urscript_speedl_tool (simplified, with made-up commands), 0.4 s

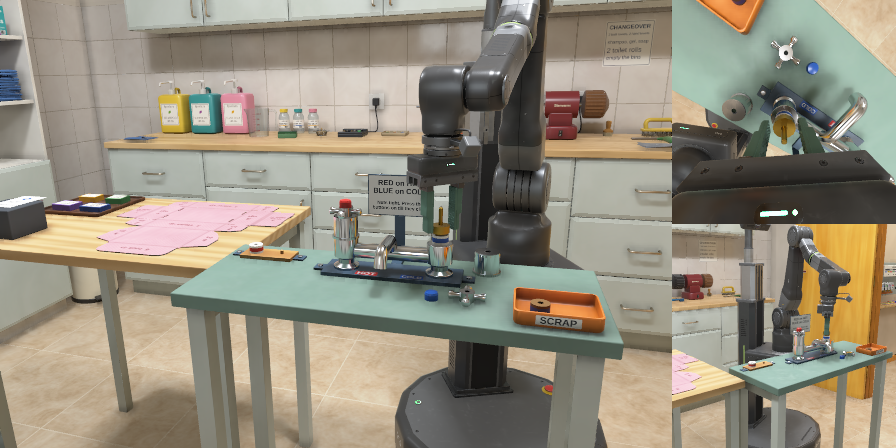R 174 254 888, 0 100 1, -93 1 -37, 40. Camera 1175, -1 27 96, 100 3 0

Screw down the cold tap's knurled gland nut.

speedl(in_tool([-0.001, -0.001, 0.001, -0.01, 0.00, -2.05]), a=5)
rq_move(211)
